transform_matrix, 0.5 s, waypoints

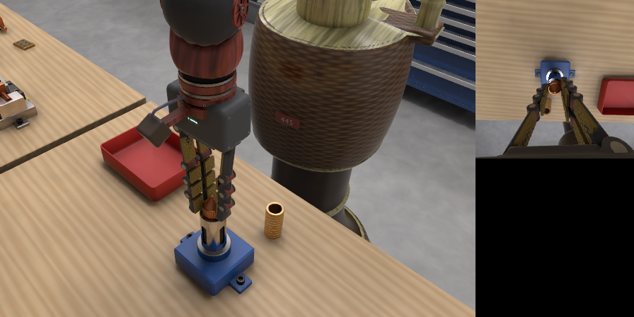R 610 95 142, 0 0 -100, -12 -99 0, 26. Camera 950 357 591, -63 -41 -66, -55 83 1
matrix: 0.992 -0.124 -0.002 0.610 -0.124 -0.992 0.005 0.095 -0.002 -0.004 -1.000 0.142; gripper: 0.026

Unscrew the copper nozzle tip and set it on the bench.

matrix: 0.994 -0.106 0.000 0.610 -0.106 -0.994 0.006 0.094 -0.001 -0.006 -1.000 0.142; gripper: 0.041
